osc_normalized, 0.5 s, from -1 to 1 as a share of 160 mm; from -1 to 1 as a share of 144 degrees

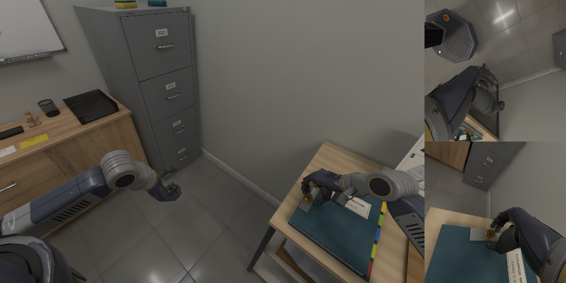R 496 -267 56, 0 -1 -100, 84 54 -1, 32, tips 17 20 126, 24 67 125, 6 67 125, -10 40 65, -21 39 59. L 446 217 102, 84 -34 -43, 43 -9 90, 47, tips 15 -16 124, 21 -78 125, 4 -78 125, -13 -78 122, -28 -80 109. Base. Camera 115 15 595, 73 14 -66, 19 -98 0

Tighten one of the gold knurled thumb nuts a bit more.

[0.308, -0.198, 0.032, 0.002, 0.000, 0.276, 0.47, -0.010, 0.023, -0.004, 0.000, 0.000, 0.000, 0.000, 0.000, 0.000, 0.000, 0.000, 0.000, 0.000, 0.000, 0.000, 0.001, -0.002, 0.000, 0.000, 0.000, 0.000, 0.02, 0.000, 0.000, 0.000, 0.000, 0.000, 0.000, 0.000, 0.000, 0.000, 0.000, 0.000, 0.000, 0.000, 0.000, 0.000, 0.000, 0.000, 0.000]
